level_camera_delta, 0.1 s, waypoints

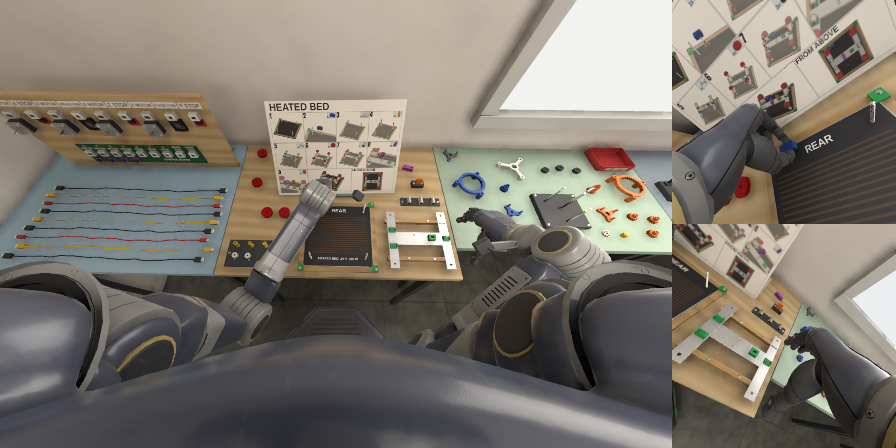R 340 534 227, 0 100 0, 0 0 100, 96, tips 15 -12 123, 21 106 124, 4 106 125, -13 107 122, -28 104 102. L -33 643 406, 0 100 1, 4 1 -100, 3, tips 15 -33 124, 16 -57 126, 6 -45 65, -10 -42 57, -22 -41 52. Base. Head 0 63. Camera 685, 0 89 45, 100 0 0

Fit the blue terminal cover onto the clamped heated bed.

R500500499501500500500 L500506499500501499497t500492498i501508498m500500500r500500500l500500501 B500500500 E500500
